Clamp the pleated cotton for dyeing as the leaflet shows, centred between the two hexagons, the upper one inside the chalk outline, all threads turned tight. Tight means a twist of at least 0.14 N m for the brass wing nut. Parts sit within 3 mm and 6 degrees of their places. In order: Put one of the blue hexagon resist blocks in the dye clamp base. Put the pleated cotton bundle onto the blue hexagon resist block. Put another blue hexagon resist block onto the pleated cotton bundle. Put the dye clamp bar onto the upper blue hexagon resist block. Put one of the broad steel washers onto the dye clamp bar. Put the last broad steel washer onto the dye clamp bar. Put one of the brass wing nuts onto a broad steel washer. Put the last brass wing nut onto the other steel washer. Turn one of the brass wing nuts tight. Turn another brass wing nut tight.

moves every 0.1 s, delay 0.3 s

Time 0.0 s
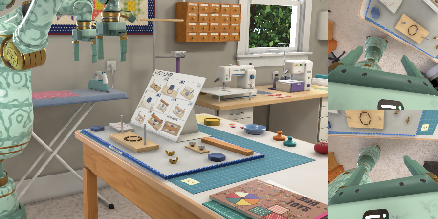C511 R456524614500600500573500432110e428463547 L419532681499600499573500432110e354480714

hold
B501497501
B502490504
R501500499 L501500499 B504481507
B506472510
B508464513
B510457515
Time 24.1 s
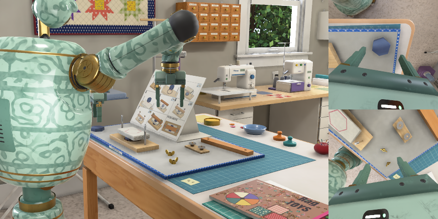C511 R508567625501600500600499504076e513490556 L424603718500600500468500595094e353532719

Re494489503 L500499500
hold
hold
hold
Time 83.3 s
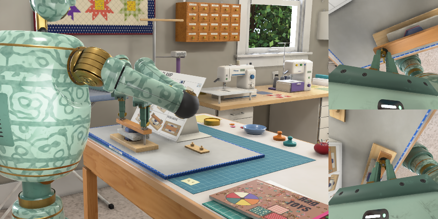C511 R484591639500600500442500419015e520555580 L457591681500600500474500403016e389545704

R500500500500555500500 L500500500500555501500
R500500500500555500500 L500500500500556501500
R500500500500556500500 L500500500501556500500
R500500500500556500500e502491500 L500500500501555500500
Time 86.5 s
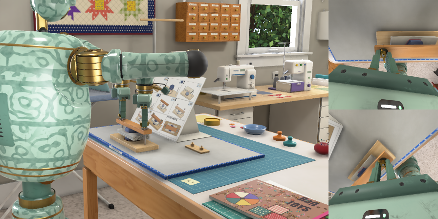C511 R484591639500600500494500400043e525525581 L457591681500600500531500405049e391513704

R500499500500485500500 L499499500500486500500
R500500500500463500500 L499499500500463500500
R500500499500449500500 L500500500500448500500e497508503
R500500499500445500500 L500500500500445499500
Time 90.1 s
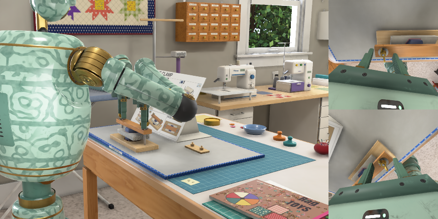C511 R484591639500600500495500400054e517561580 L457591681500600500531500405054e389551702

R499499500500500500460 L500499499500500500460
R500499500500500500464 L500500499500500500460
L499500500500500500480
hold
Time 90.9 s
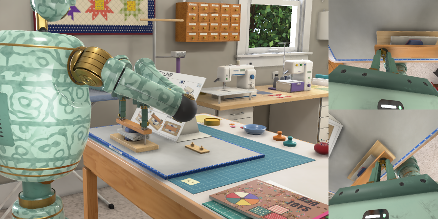C511 R484591639500600500495500400016e517561580 L457591681500600500531500405015e389550702

R500500500500554500500 L500500500500555500500
R500500500500555500500e506487499 L500500500500556501500e499480507
R500500500500556500500 L500500500500556501500
R500500500500556500500 L500500500501555501500
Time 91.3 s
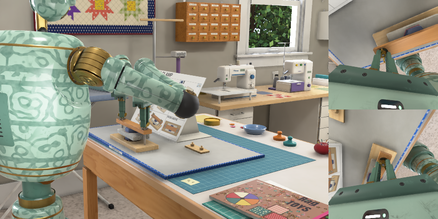C511 R484591639500600500440500420016e520556580 L457591681500600500472500404015e389546704

R500500500500555500500 L500500500501555500500
R500500500500555500500e503490500 L500500500500556500500
R500500500500556500500 L500500500500556500500
R500500500500556501500 L500500500501555500500
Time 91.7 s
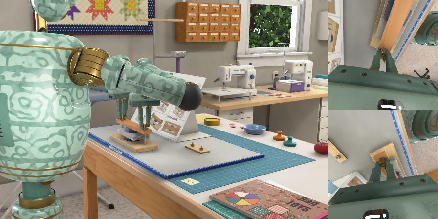C511 R484591639500600500400500491016e522550579 L457591681500600500410500456015e389538706

R500500500500555501500 L500500500501555500500
R500500500500555500500 L500499500500556501500
R500500500500555500500 L500499500500556501500
R500500500500556500500 L500499500501555500500
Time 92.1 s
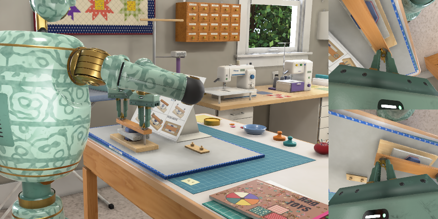C511 R483591639500600500427500568015e523545579 L457591681500600500407500537015e389532707

R500500499500556500500 L500499500501555500500e502492499
R500500499500555501500 L500499500500556500500
R500500499499555501500e501494500 L500499500500556500500
R500500499499556500500 L500499500501555500500
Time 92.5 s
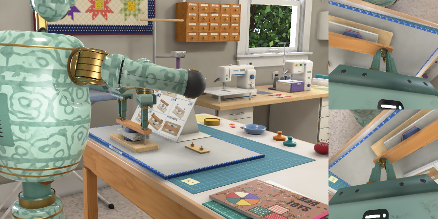C511 R483591639500600500502500600015e524540580 L457591681500600500466500594015e389527706

R500500499499556500500 L500499500501555501500
R500500499500555500500 L500499500501556501500
R500500499500555500500 L500499500500556500500
R500500499499556500500 L500499500500556500500
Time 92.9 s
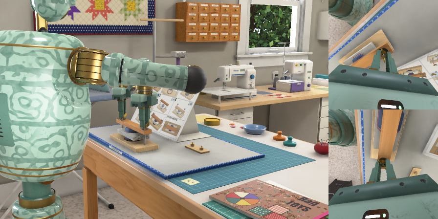C511 R484591639500600500576500565015e525536580 L457591681500600500547500588015e390522706

R500500499499556500500 L500499500501555500500
R500501499500555500500 L500499499501555501500
R500501499500555500500 L500499499501556501500
R500501499500556501500 L500499499500556500500
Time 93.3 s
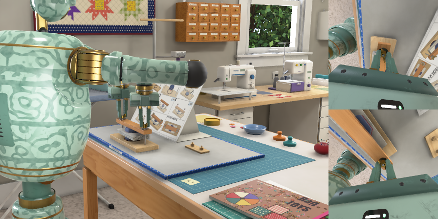C511 R484591639500600500599500488015e525532580 L457591681500600500597500524015e390518705

R500501499500556500500 L500499499500556501500e500496499
R500501499500555500500 L500499499500555501500
R500501499500555500500e500496500 L500499499500555501500
R500501499500549500500 L500499499500549500500
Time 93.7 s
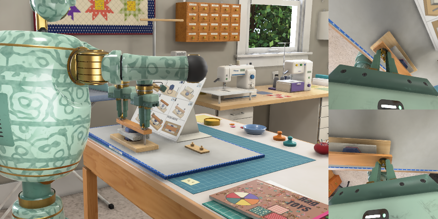C511 R484591639500600500557500418015e525528581 L457591681500600500583500444015e391516704

R500501499500528500500 L500499499500528500500
L500499500501509500500
hold
L500499500500500500500
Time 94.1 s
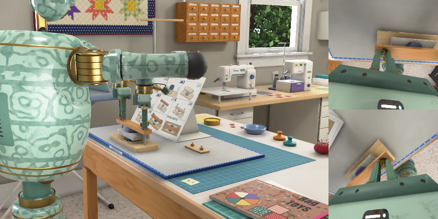C511 R484591639500600500495500400015e525526581 L457591681500600500532500405015e391514704

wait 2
R500501499500500500538 L500499499500500500539
hold
R500500499500499500500
hold
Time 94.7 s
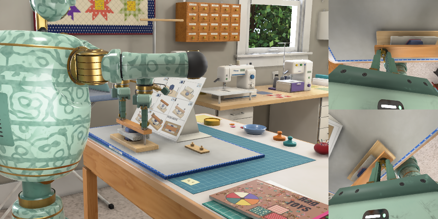C511 R484591639500600500494500400015e525526581 L457591681500600500531500405015e391514704

R499499500500493500500 L499500500500493500500
R499500500500472500500 L499500500500472500500
R499500500500453500500 L500500500500453500500
R500500500500445500500 L500500500500446500500
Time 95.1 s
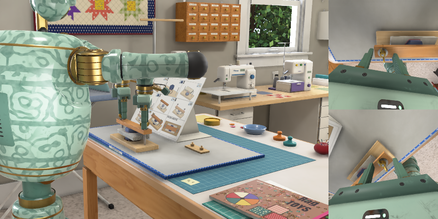C511 R484591639500600500496500400053e525526581 L457591681500600500532500405054e391514704

R500499500500444500500 L500500500500445499500
R499499500500445500500 L499500500500444499500
R499500500501445500500 L499500500500444499500e498510503
R500500499501444500500 L500500499500444499500
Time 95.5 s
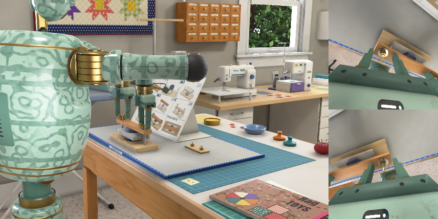C511 R484591639500600500560500420053e525529581 L457591681500600500584500446054e391516704

R500500499500444500500 L500499499500445500500
R500500500500445499500 L499499500499445500500
R500500500500445499500 L499500500500444499500
R499499500500445500500 L499500500500444499500
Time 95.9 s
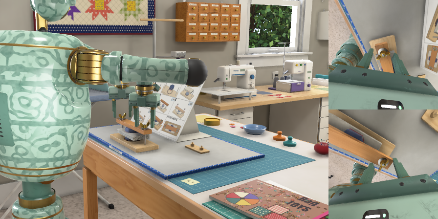C511 R484591639500600500600500491053e525533580 L457591681500600500596500527054e391519705

R499499500500445500500 L500500499500445499500
R500500499500444500500 L500500499500445500500
R500500499500444500500e498513499 L500499500500444500500
R500500500501445500500 L499500500500444500500
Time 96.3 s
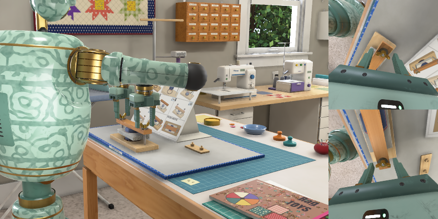C511 R484591639500600500574500568053e524536580 L457591681500600500544500590054e390523706

R499500500501445499500 L499500500500445499500e498514502
R499500500500444499500 L500500499500445499500
R500499500500444500500 L500500500500445500500
R500499500500445500500 L500500500500444500500
